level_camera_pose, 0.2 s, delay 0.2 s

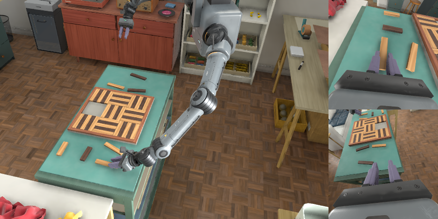R -245 1017 1863, -18 57 -80, -98 0 22, 29. L -210 1198 928, -82 53 23, 27 0 96, 22. Base. Camera 1234, 2 67 74, 100 -4 0
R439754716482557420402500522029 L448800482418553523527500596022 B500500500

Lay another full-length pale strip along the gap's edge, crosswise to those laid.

L446787487418553523527500596016
